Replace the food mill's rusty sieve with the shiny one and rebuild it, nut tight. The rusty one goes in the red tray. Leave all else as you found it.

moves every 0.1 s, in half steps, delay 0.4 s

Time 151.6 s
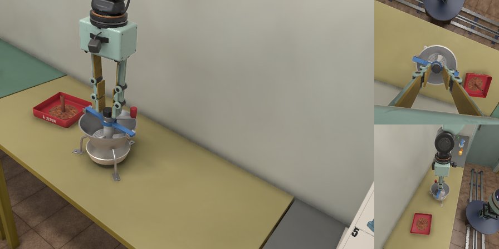C534 R461633459500600500403500526040e441444410

R500500500500414500500
R500500500500414500500
R500500500500414500500
R499498498500414500500
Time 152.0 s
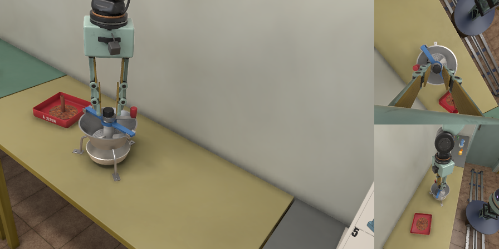C534 R461633459500600499407500465040e441444410

R500500500500414500500
R500502500500414500500
R500500500500414500500
R500498500500416500500
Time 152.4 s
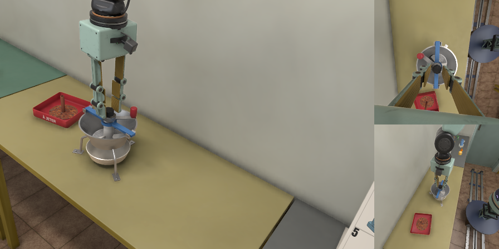C534 R461633459500600500445500417040e440443410

R500500500500418500500
R500502500500418500500
R500500500500428500500
R500500500500458500500
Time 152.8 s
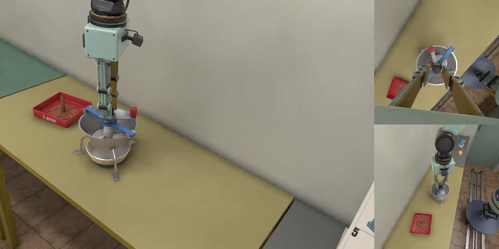C534 R461633459500600500504500400040e440443410

hold
hold
R500500500500500500460
hold
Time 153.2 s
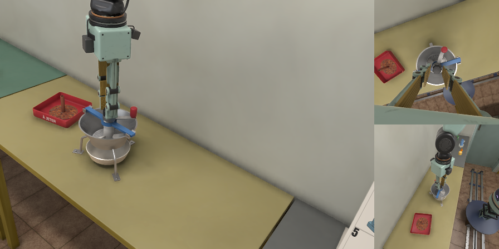C534 R461633459501600500555500416040e440443410

hold
hold
hold
hold
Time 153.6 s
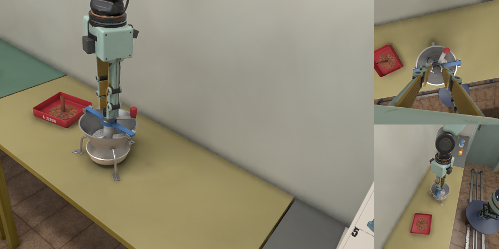C534 R461633459501600500557500418040e440443410

R501500502500510500500
R501500502500540500500
R501500502500568500500
R501500502500582500500
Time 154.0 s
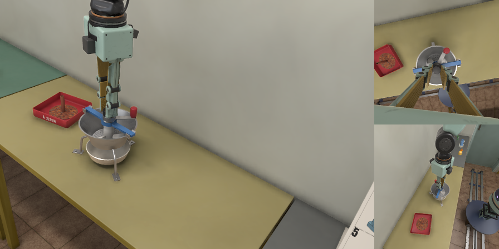C534 R461633459501600500557500418027e440443410

R501500502502584499500
R500500503502584499500
R500500503500584500500
R500500503500584500500
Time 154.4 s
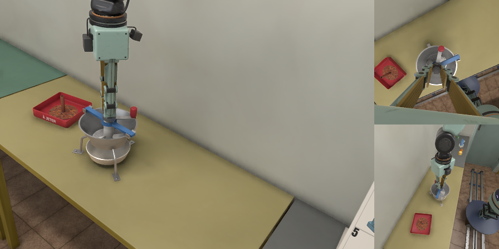C534 R461633459500600500519500402027e441444410

R501500502502586499500
R500500503502588499500
R500500503500588500500
R500500503500586500500
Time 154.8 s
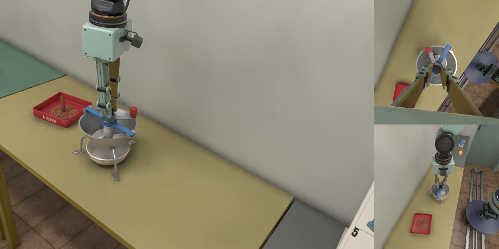C534 R461633459500600499460500408027e441444410

R500500503502588499500
R500500503502588499500
R500500503500588500500
R500500503502588499500
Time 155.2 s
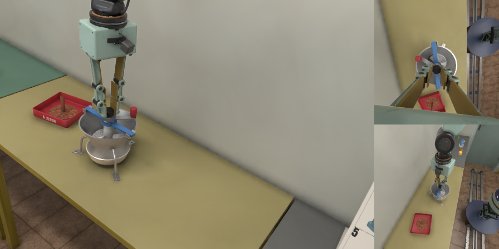C534 R461633459500600499414500448027e441444410

R500500503500588500500
R502500503500588500500
R502500503502588499500
R502500503500586500500
